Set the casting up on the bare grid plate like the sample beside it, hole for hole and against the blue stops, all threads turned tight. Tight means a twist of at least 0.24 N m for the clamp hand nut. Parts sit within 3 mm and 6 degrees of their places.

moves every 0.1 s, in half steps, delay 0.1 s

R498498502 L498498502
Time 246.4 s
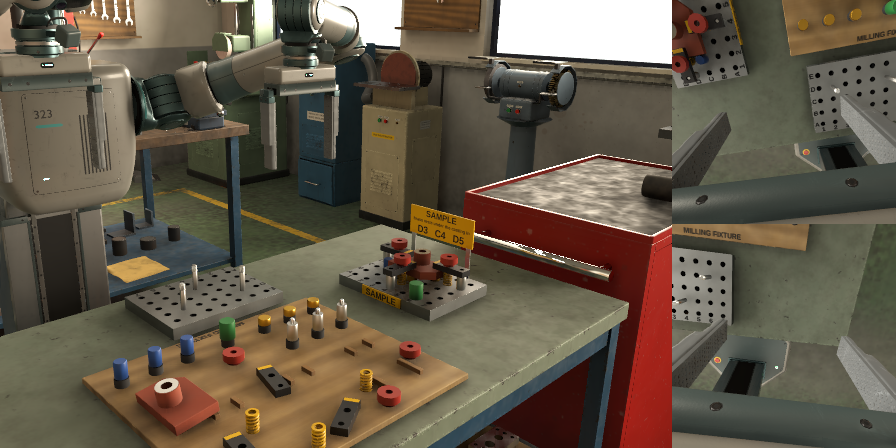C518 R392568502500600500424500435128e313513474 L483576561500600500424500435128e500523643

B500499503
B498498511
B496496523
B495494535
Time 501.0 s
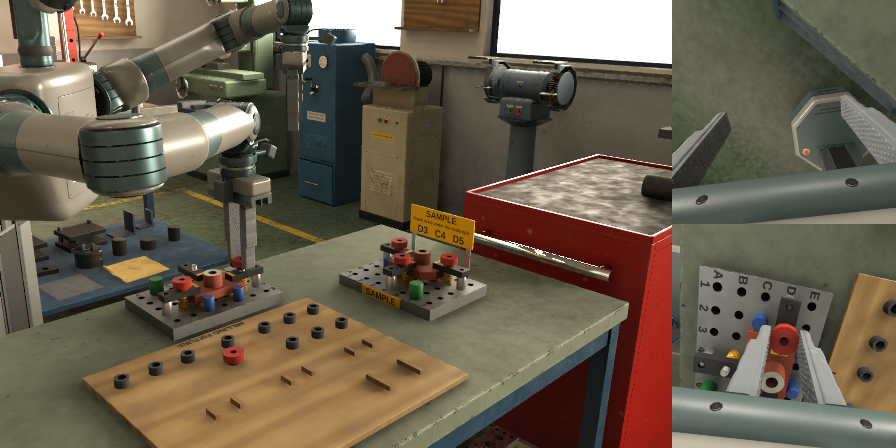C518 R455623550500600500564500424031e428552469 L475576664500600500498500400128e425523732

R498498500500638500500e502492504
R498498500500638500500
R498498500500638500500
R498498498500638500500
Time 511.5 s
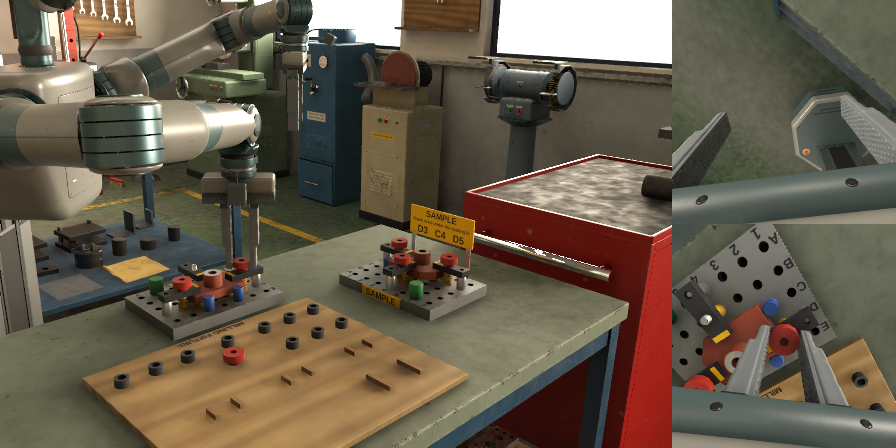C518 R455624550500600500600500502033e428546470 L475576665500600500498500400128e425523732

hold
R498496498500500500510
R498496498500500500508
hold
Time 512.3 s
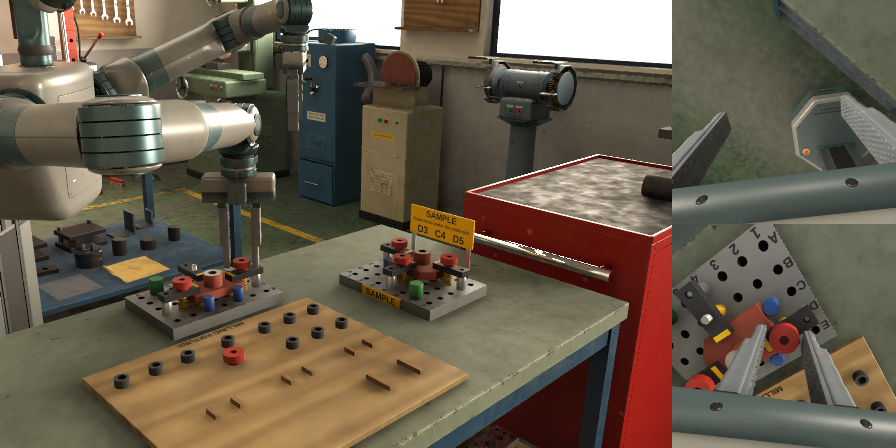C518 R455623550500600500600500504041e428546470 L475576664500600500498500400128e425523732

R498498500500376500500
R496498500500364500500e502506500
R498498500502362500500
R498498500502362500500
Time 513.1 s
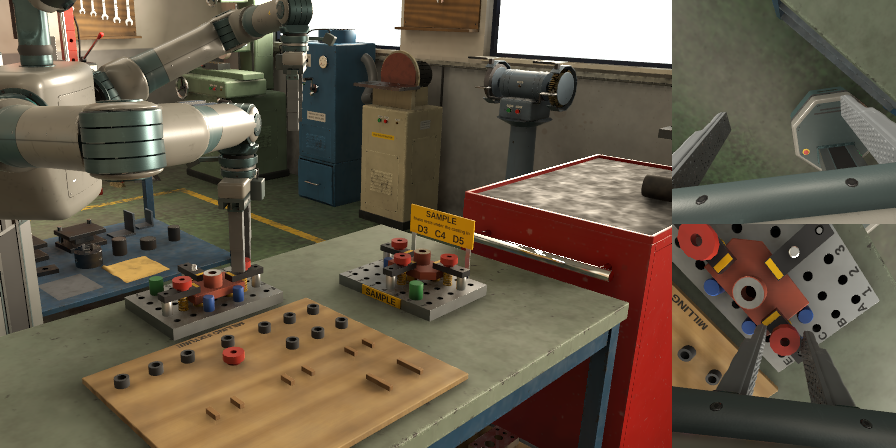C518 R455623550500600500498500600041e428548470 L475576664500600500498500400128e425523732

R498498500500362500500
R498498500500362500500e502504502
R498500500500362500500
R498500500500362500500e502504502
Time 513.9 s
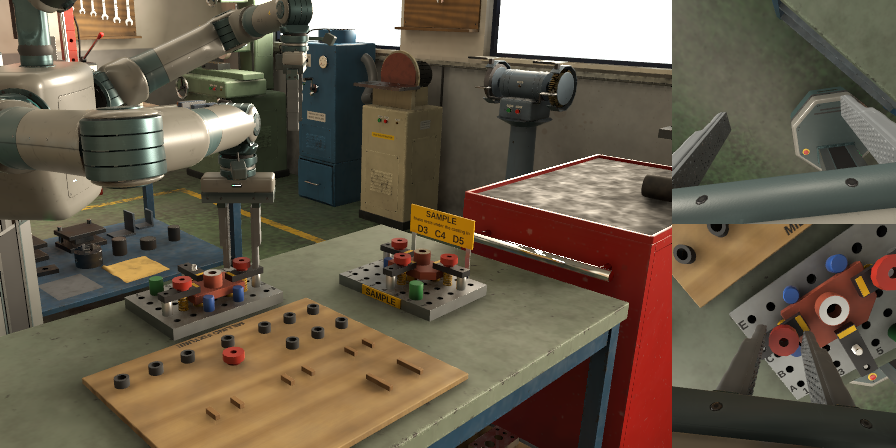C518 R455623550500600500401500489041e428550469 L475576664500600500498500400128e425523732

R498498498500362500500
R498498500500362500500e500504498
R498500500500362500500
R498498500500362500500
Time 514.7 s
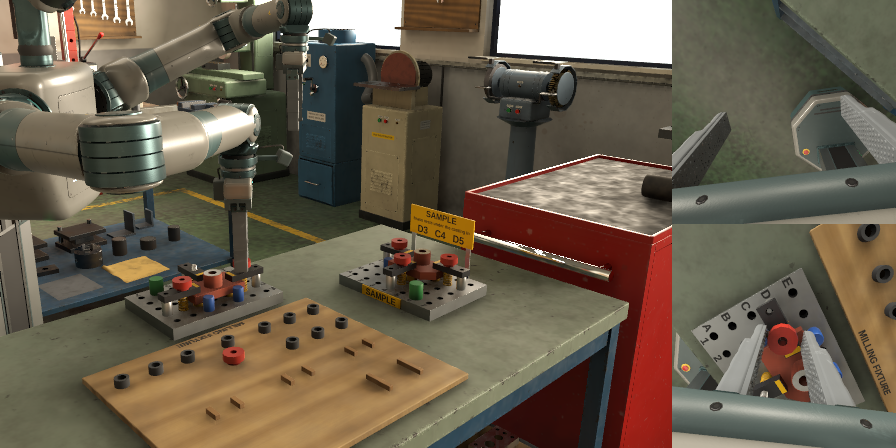C518 R455623550500600500520500402041e428551469 L475576664500600500498500400128e425523732

R498498500500362500500
R498498500500370498500
R498498500500408498500
R498498500500452500500
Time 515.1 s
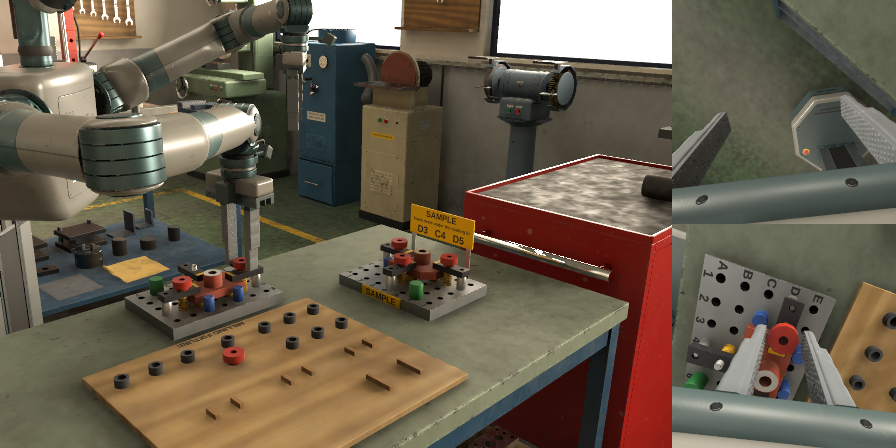C518 R455623550500600500584500447041e428552469 L475576664500600500498500400128e425523732

hold
R498500500500498500482
hold
hold
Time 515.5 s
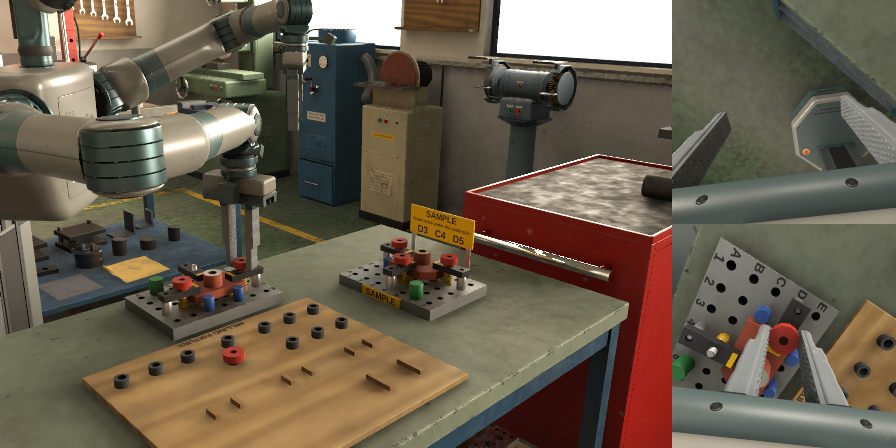C518 R455623550500600500591501458032e428553469 L475576664500600500498500400128e425523732

hold
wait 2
R498500498500546500500
R498500498500592500500e500494500
R498500498498628500500
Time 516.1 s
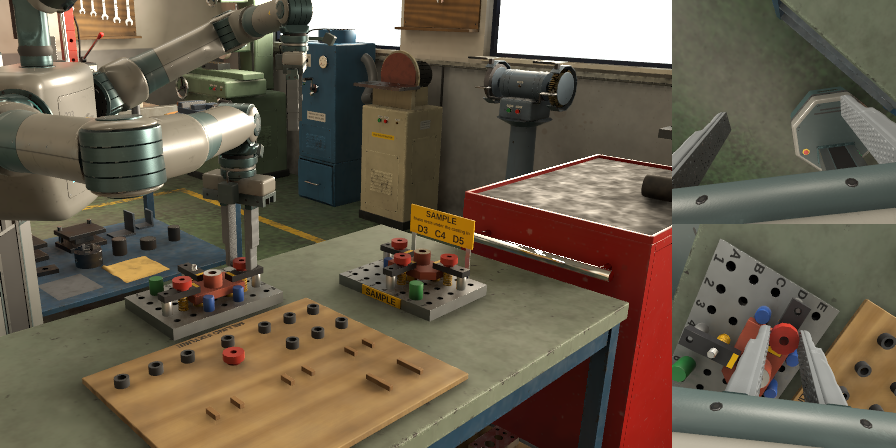C518 R455623550500600501588500453032e428553469 L475576665500600500498500400128e425523732

R498500498498636500500
R498500498500640500500e502498504
R498500498500640500500
R500500498500640500500
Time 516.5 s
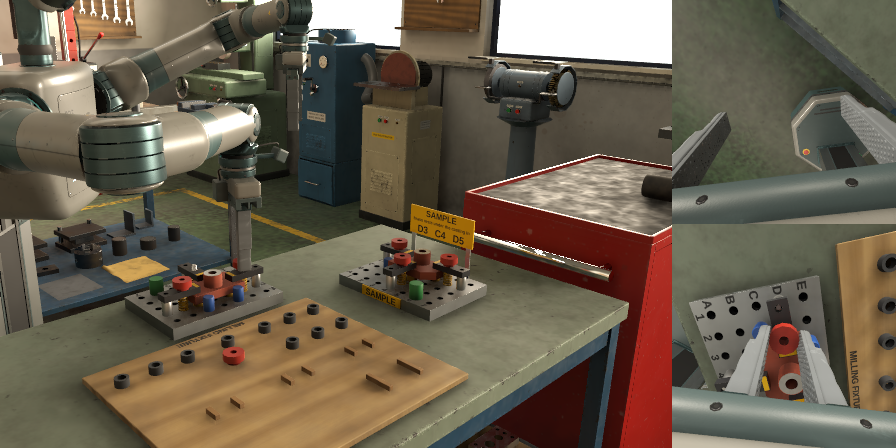C518 R455623550500600500529500404032e428552469 L475576665500600500498500400128e426523732

R500500498500638500500e502494504
R498500498500640500500
R498500498500640500500
R498500498500640500500e502496504
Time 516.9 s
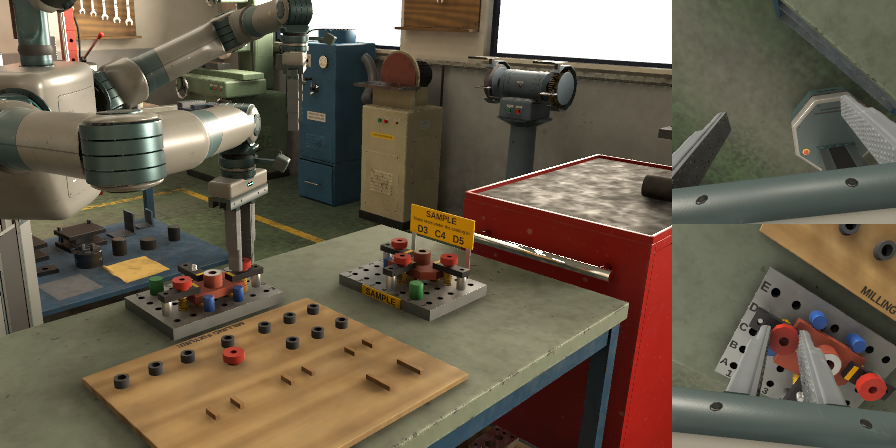C518 R455624550500600500449500414031e428551469 L475576665500600500498500400128e425523732

R498500498500638500490
R498500498500638500500
R498500498500638500500e502494504
R498500498500640500500
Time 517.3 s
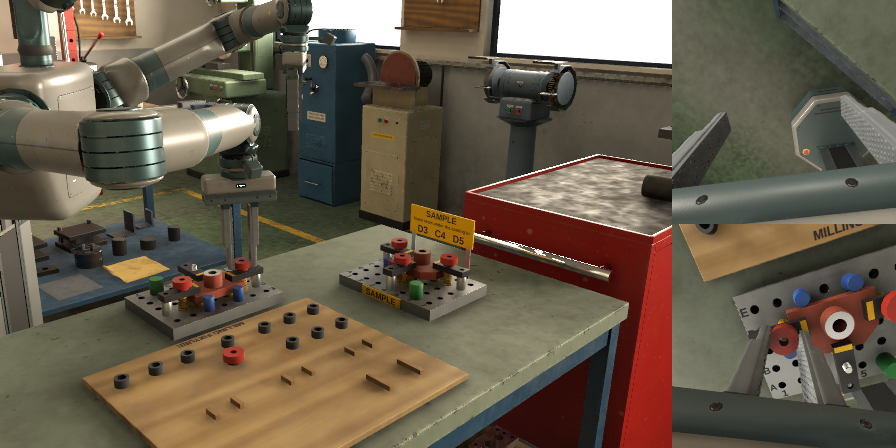C518 R455624550500600500402500480031e428550469 L475576665500600500498500400128e425523732

R498500498500638500500
R498500498500638500500e500492500
R498500498500638500500
R498500498500638500500
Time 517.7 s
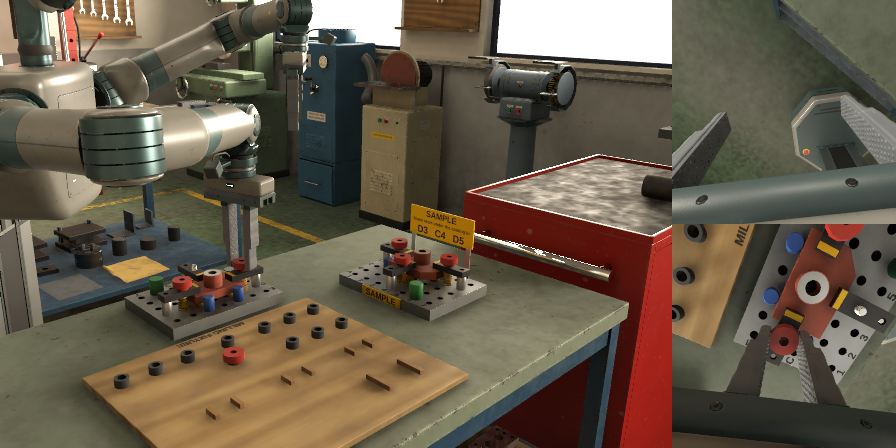C518 R455624550500600500419500559031e428549469 L475576665500600500498500400128e425523732

R498500498500640500500
R498500498500638500500e502496504
R498500498500638500500
R498500498500638500500
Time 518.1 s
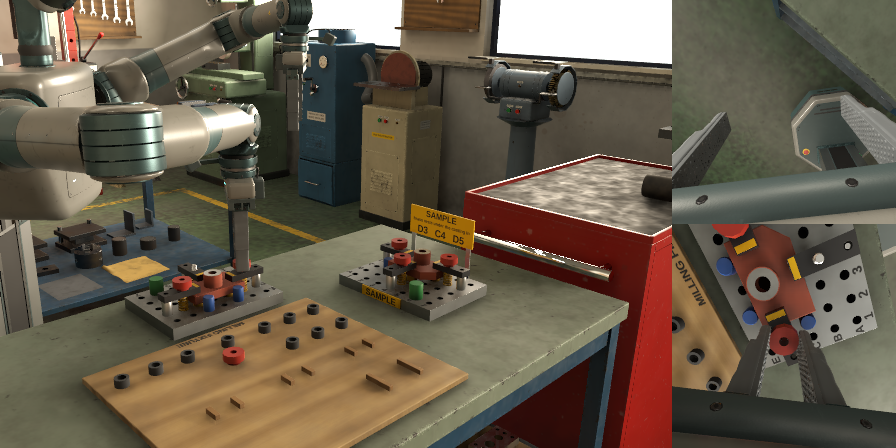C518 R455624550500600500490500599031e428548470 L475576665500600500498500400128e425523732

R498500498500638500500e500494500
R498500498500640500500
R498500498500638500500
R498500498500638500500e500494500
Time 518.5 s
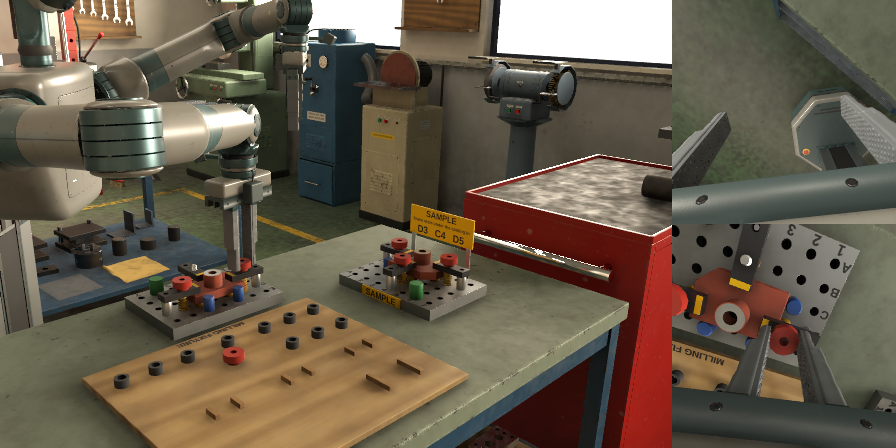C518 R455624550500600500567500575031e428547470 L475576665500600500498500400128e425523732

R498500498500630500500
R498500498500592500500
R498498498500548500500
hold
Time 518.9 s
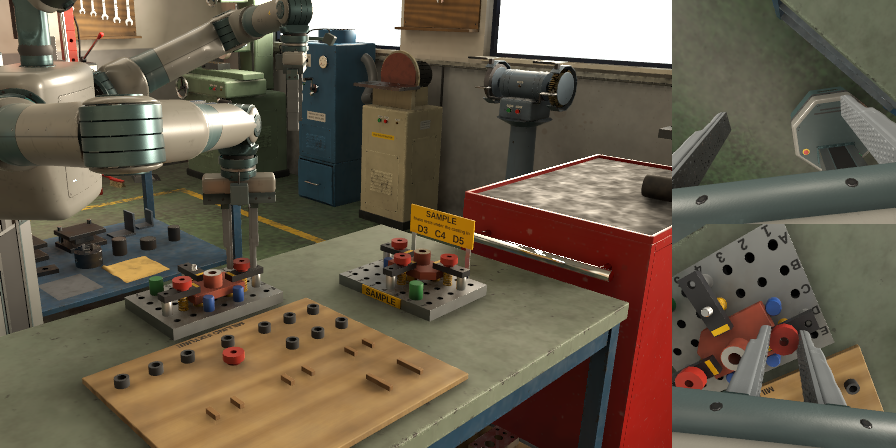C518 R455624550500600500600500508031e428546470 L475576665500600500498500400128e425523732

hold
hold
R498498498500500500511
hold
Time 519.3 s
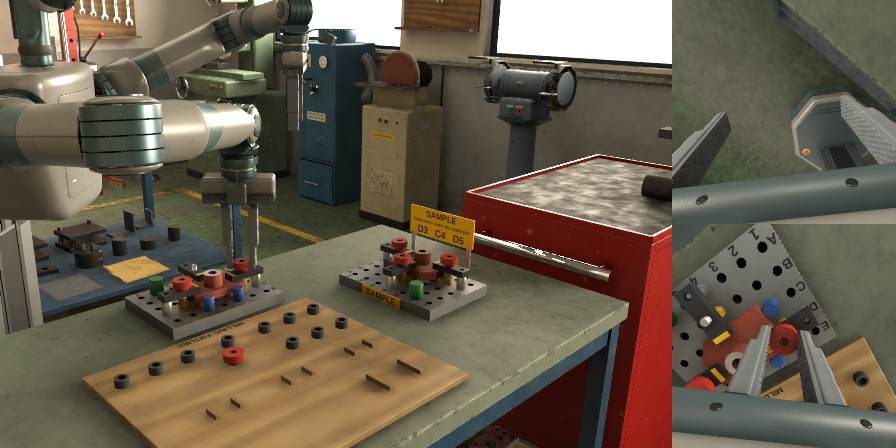C518 R455624550500600500600500501031e428546470 L475576665500600500498500400128e425523732

hold
hold
R498500500500492500500
R498500500500454500500
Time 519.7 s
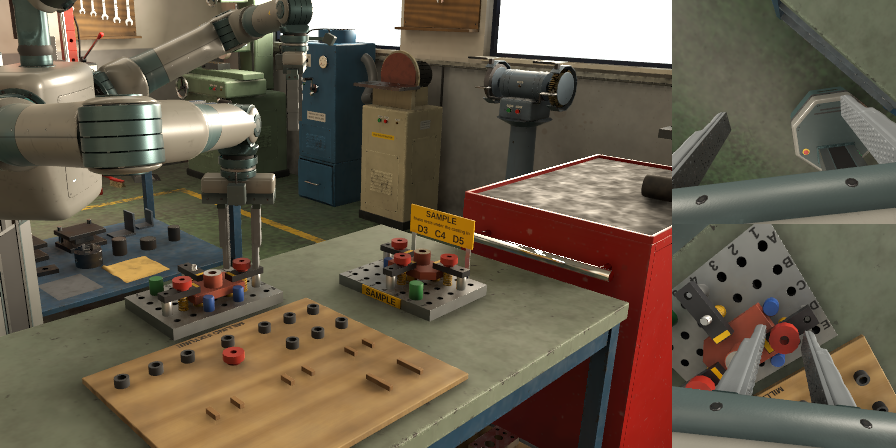C518 R455624550500600500600500501042e428546470 L475576664500600500498500400128e425523732

R498498500500410500500e502504500
R498498500500376500500
R498498500502364500500
R498500500502362500500e500508498
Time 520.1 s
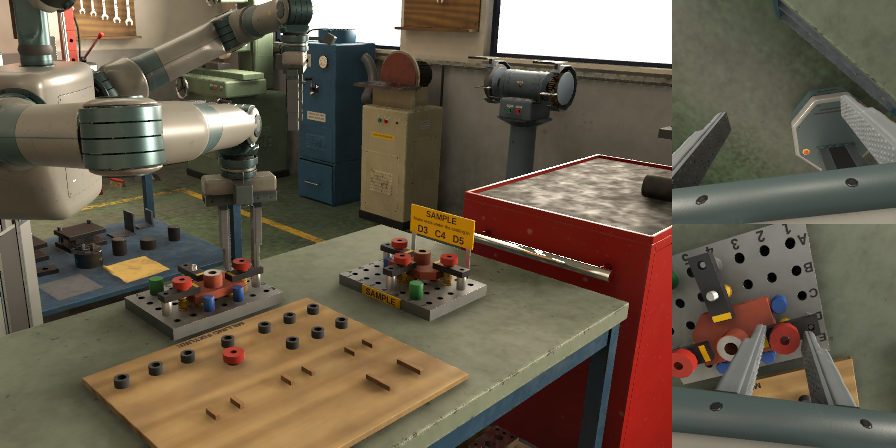C518 R455624550500600500591501542042e428547470 L475576664500600500498500400128e425523732

R498498500502362498500
R498498500500362498500
R498498500500362498500e502504502
R498498500500362500500
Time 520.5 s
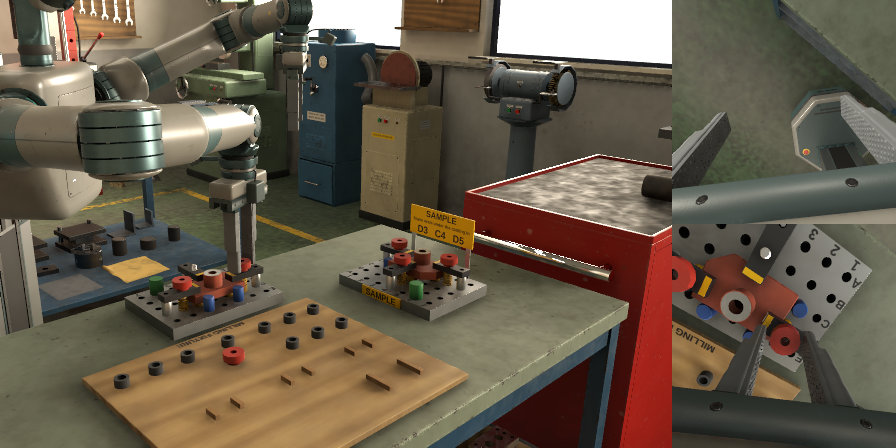C518 R455624550500600500530500596042e428548469 L475576664500600500498500400128e425523732

R498498500500362500500
R498498500500362500500
R498498498500362500500e502506502
R498498498500362500500
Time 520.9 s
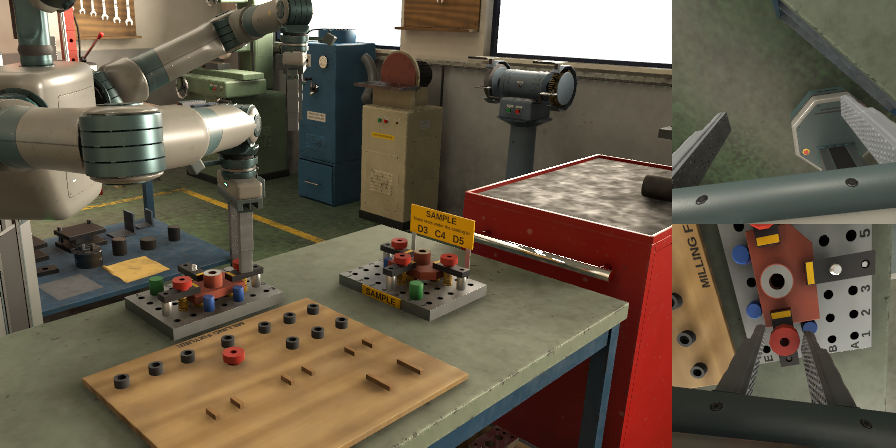C518 R455624550500600500449500586042e428549469 L475576664500600500498500400128e425523732

R498498500500362500500
R498498500500362500500e502502502
R498500500500362500500
R498498500500362500500
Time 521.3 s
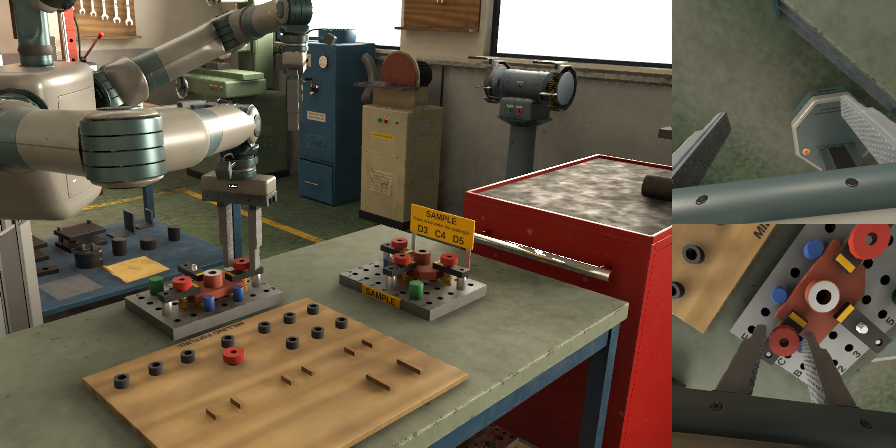C518 R455624550500600500402500521042e428550469 L475576664500600500498500400128e425523732

R496500500500362500500
R498498500500362500500e502506502
R498498500500362500500
R498498500500362500500
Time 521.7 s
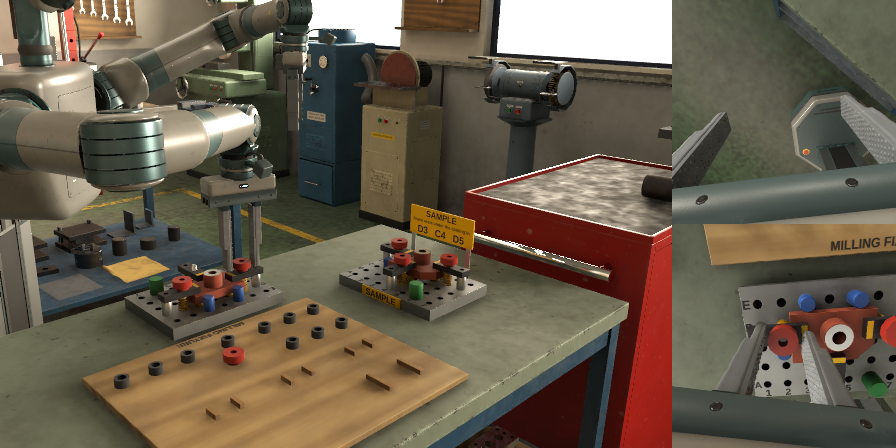C518 R455624550500600500419500441042e428551469 L475576664500600500498500400128e425523732

R498498500500362500500e500502498
R498500500500362500500
R498498500500362500500
R498498500500362500500
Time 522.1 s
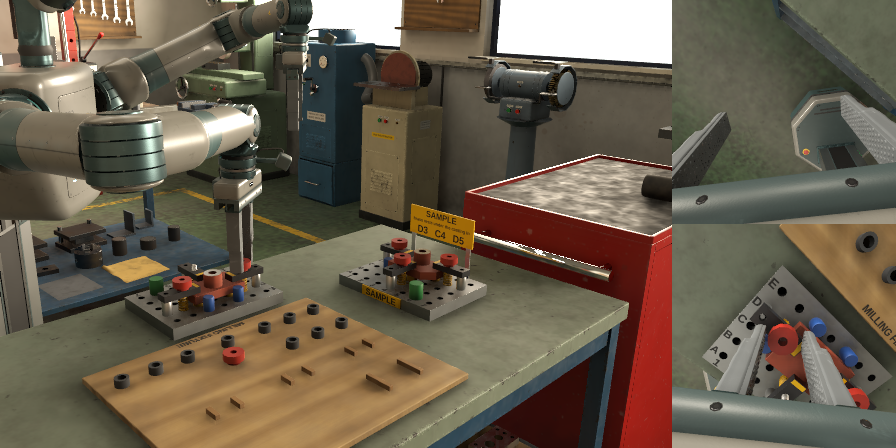C518 R455624550500600500489500401042e428551469 L475576664500600500498500400128e425523732

R498498500500362500500e502504502
R498498500500362500500
R498498500500370500500
R498498500500408500500
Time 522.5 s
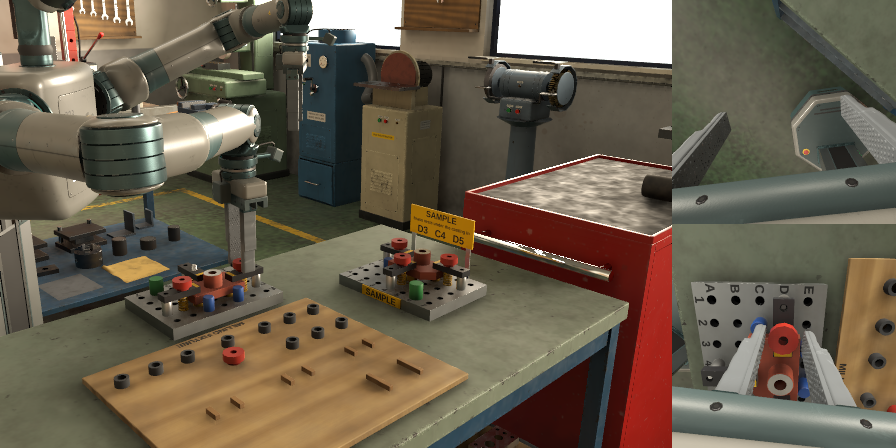C518 R455624550500600500566500425042e428552469 L475576664500600500498500400128e425523732

R498500500500452500500
R498500498
R498498498500498500481
hold
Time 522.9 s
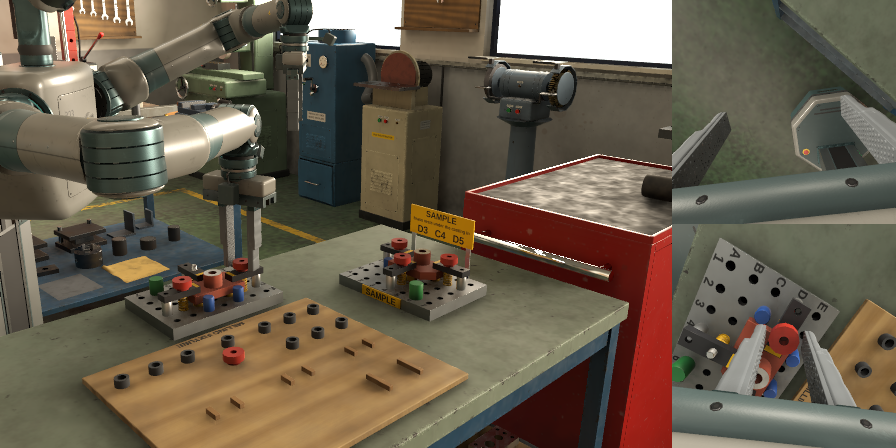C518 R455624550500600500590500457042e428553469 L475576664500600500498500400128e425523732

R498498500
hold
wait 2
R498498500500546498500e500494500
R498498500500592498500
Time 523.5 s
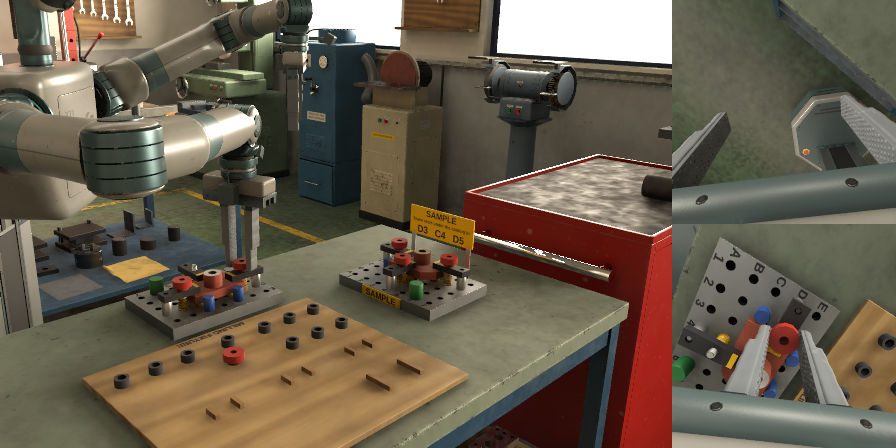C518 R455624550499600500590501457033e428553469 L475576664500600500498500400128e425523732

R498498500500628498500
R498498500500636500500e500494500
R500498498500638500500
R500498498500638500500
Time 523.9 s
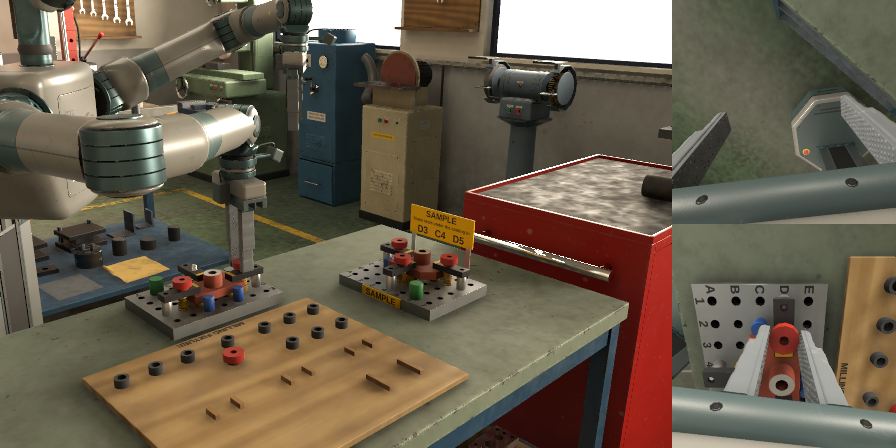C518 R455624550500600500547500412033e428552469 L475576664500600500498500400128e426523733

R500498498500638500500
R500498498500638500500e502494504
R500498498500638500500
R500498496500638500500
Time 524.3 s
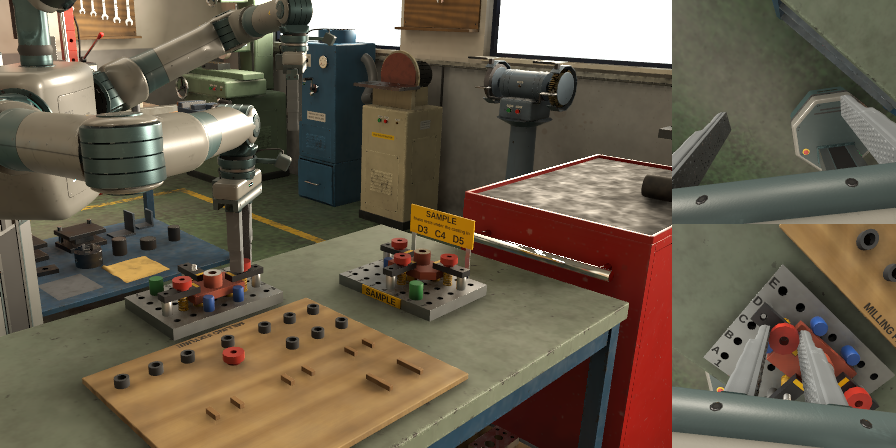C518 R455624550500600500467500406033e428552469 L475576665500600500498500400128e425523732

R500498496500638500500e500492502
R500498496500638500500
R498498496498638500500
R498498496498638500500
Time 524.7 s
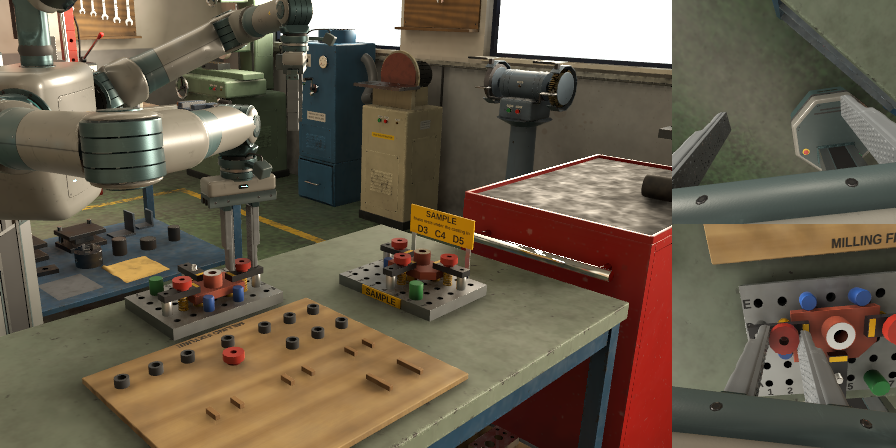C518 R455624550500600501408500460033e428550469 L475576665500600500498500400128e425523732

R498498496498640500500e504496504
R498498496500640502500
R496498496500638502500e500488502
R496498496500638502500
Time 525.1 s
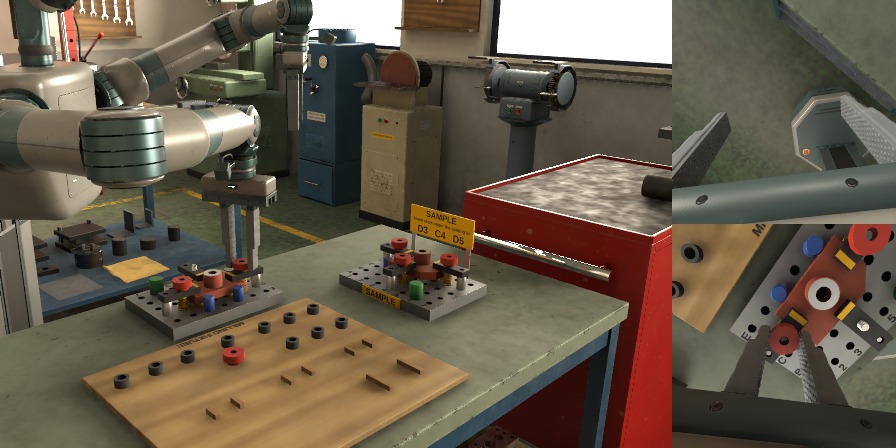C518 R455624550500600500409500542033e428550469 L475576665500600500498500400128e425523732

R496498496500638502500
R496498496500638502500
R496498496500638502500e502498504
R496498496500638502500
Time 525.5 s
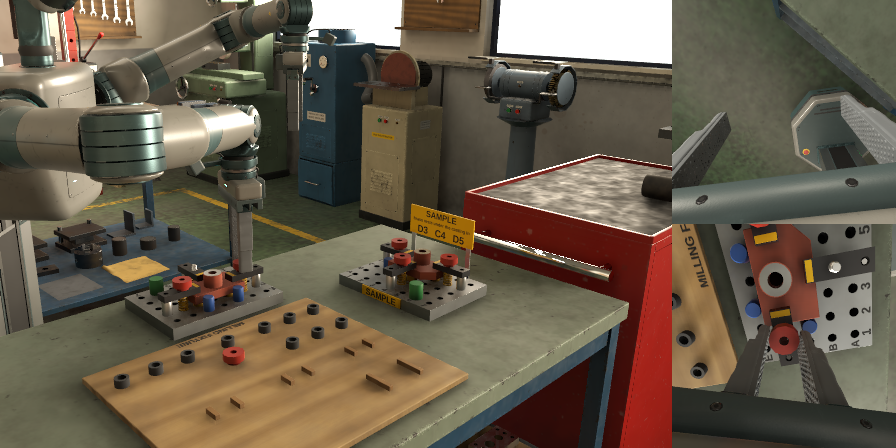C518 R455624550500600500469500595033e428549469 L475576665500600500498500400128e425523732

R496498496500638502500
R496498498500638500500e500494500
R496498498500640500500
R496498498500640500500
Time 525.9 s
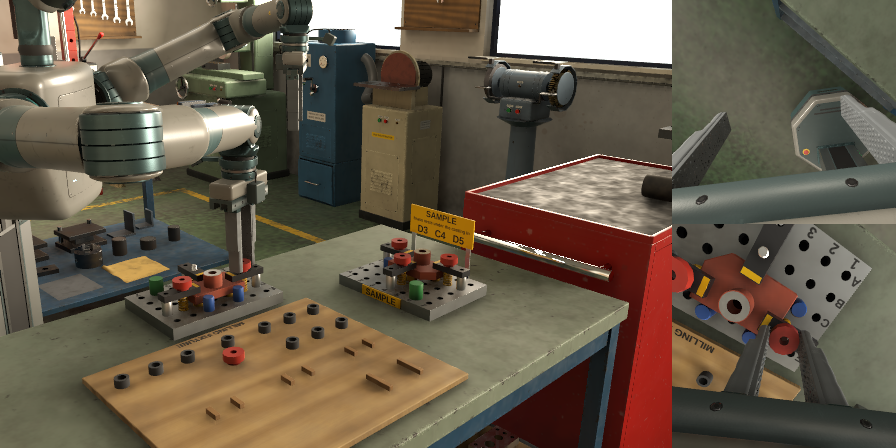C518 R455624550500600500550500587033e428548469 L475576665500600500498500400128e425523732

R496498498500638500500e500490502
R496498498500630502500
R496498500500592502500
hold
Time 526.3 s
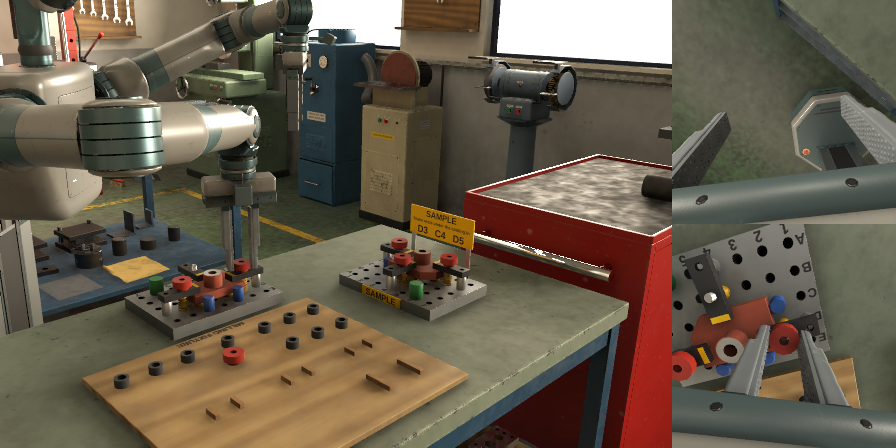C518 R455624550500600500597500522033e428546469 L475576665500600500498500400128e425523732

hold
hold
hold
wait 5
R496498500500500500510
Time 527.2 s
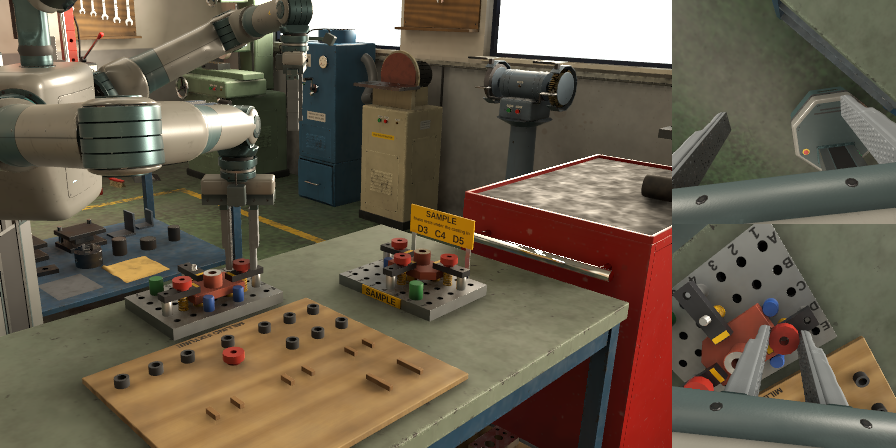C518 R455624550500600500600500502033e428546470 L475576664500600500498500400128e425523732

R496498500500500500508
hold
hold
R498500500500476500500
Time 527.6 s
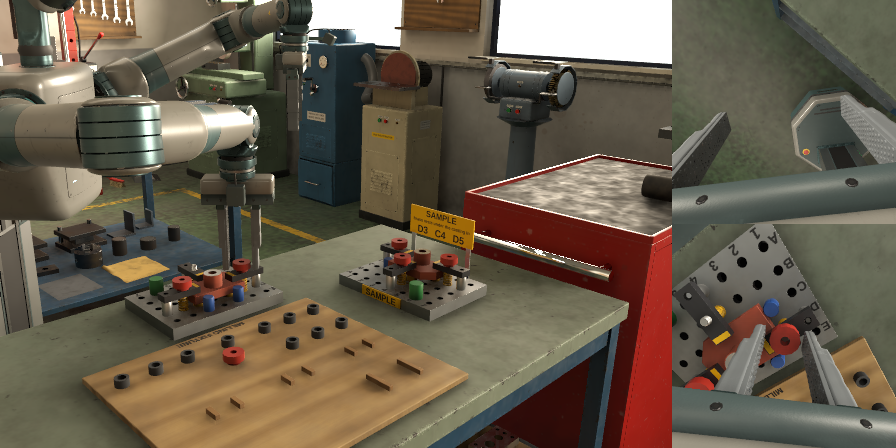C518 R455624550500600500600500502043e428546469 L475576664500600500498500400128e425523732

R498500500500434500500
R498498500500396500500e504502506
R498498500500374500500
R498496500500368500500
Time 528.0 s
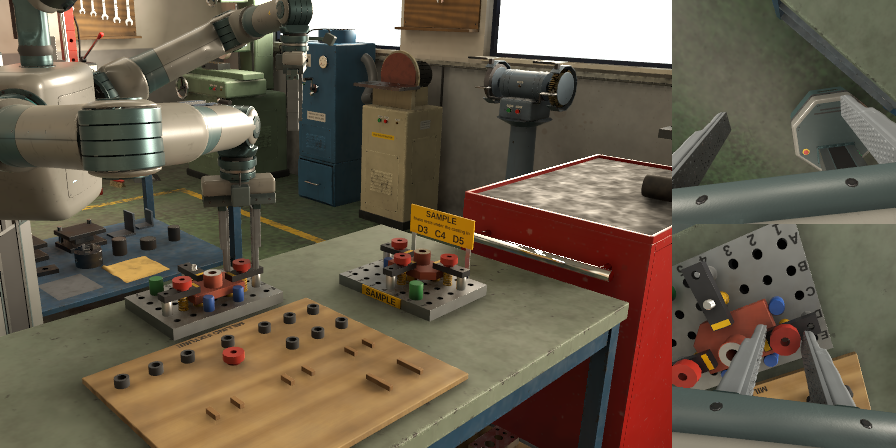C518 R455624550500600500595500532041e428547469 L475576664500600500498500400128e425523732

R498498500500366500500
R500498500500368500500e504506504
R500498500500368498500
R498500500500368498500
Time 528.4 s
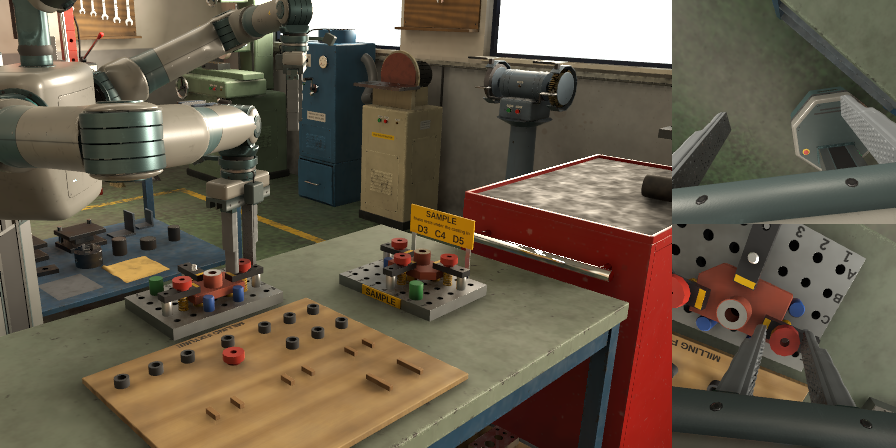C518 R455624550499600500543500590041e428548470 L475576664500600500498500400128e425523732

R496498500500366500500e502508500
R496498500500366500500
R498498500500368500500e502502502
R498500500500368500500
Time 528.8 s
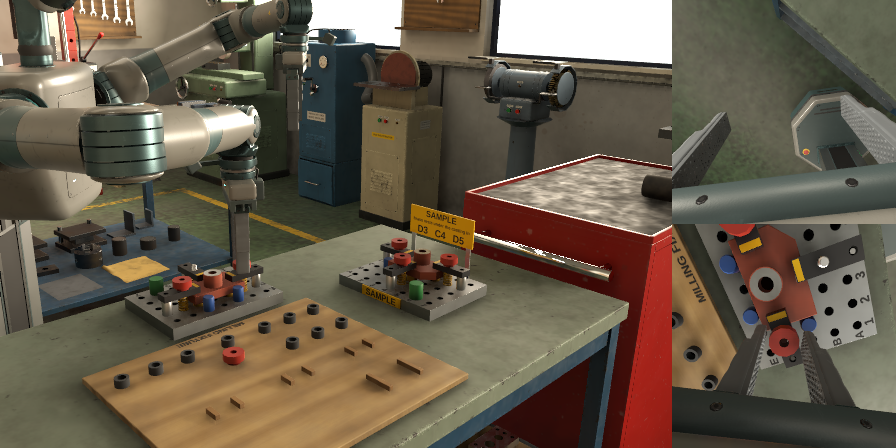C518 R455624550500600500465500594041e428549470 L475576664500600500498500400128e425523732

R498498500500368500500
R498498500500366500500e502506502
R498498500500366500500
R498498498500366500500
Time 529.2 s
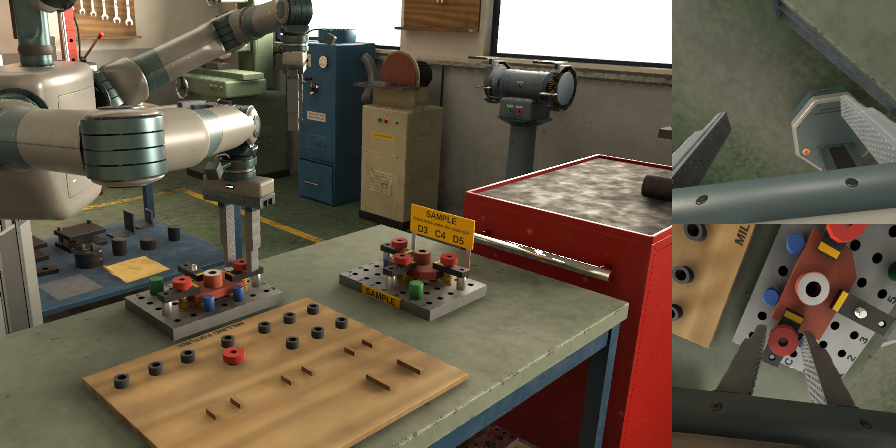C518 R455624550500600500408500540041e428550470 L475576664500600500498500400128e425523732

R498498500500368500500e500504498
R498498500500368500500
R498498500500368500500
R498500500500366500500e502508502
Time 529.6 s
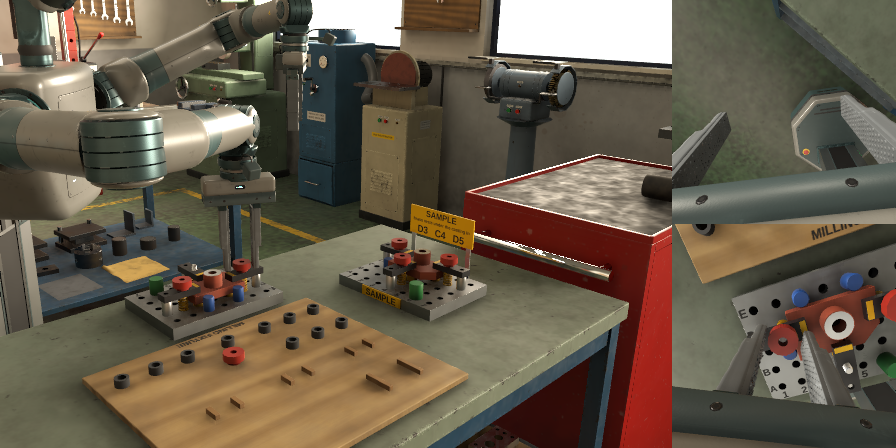C518 R455624550500600500407500462041e428550469 L475576664500600500498500400128e425523732

R498500498500366500500
R498498500500368500500
R498498500500368500500e502504502
R498498500500368500500
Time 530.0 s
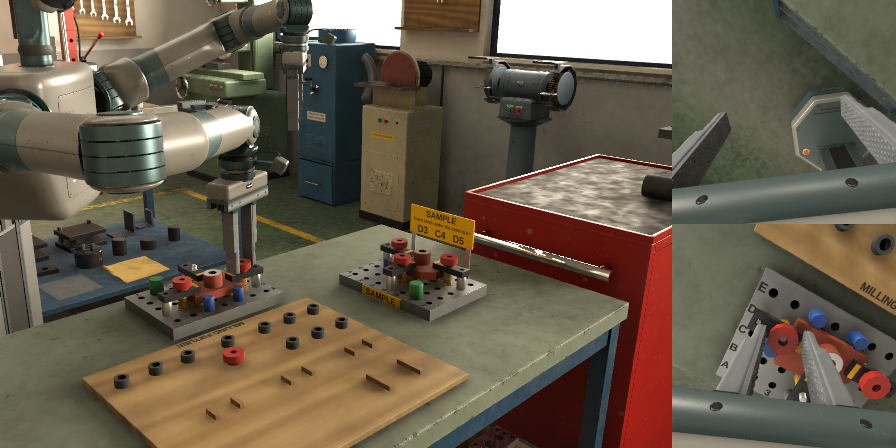C518 R455624550500600500463500407041e428552469 L475576664500600500498500400128e425523732

R498498500500366500500
R498498500500390500500
R498498500500434500500e502500502
hold
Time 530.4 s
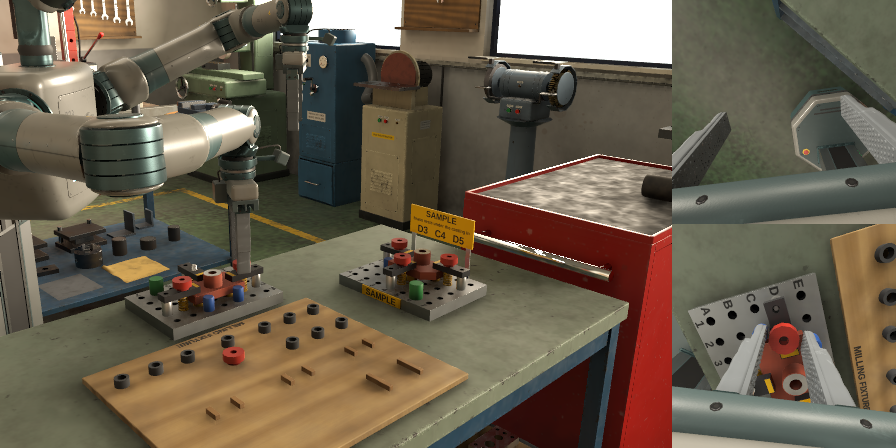C518 R455624550500600500539500408041e428553469 L475576664500600500498500400128e425523732

hold
R498498500500498498482
hold
R498498500500500500500
